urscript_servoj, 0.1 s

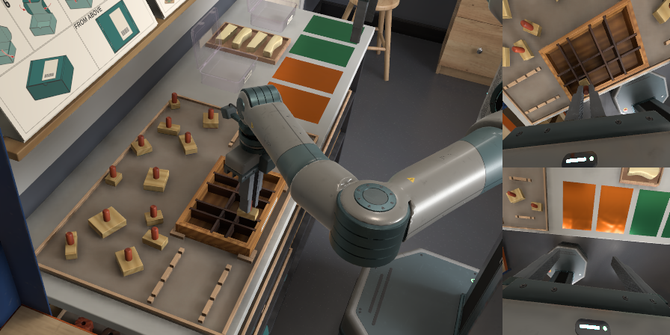R joints 106 45 -84 122 -72 98 -101, 482 -201 261, 0 0 -100, 0 -100 0, 128. L joints 94 67 -97 112 90 -86 29, 534 405 100, 0 0 -100, -27 -96 0, 13. Torso joints 638. Base. Camera 251 1202 953, 25 -70 -66, -91 -40 8
servoj([1.8439, 0.7915, -1.4729, 2.1292, -1.2517, 1.7119, -1.7710]) # right
rq_move(0) # right
servoj([1.6326, 1.1621, -1.6857, 1.9507, 1.5705, -1.5013, 0.5132]) # left
rq_move(228) # left
set_torso([0.638])
set_base([0.000, 0.000, 0.0000])

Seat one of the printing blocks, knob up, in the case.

servoj([1.6127, 1.1655, -1.6914, 1.9503, 1.5522, -1.4837, 0.5052]) # left
rq_move(255) # left
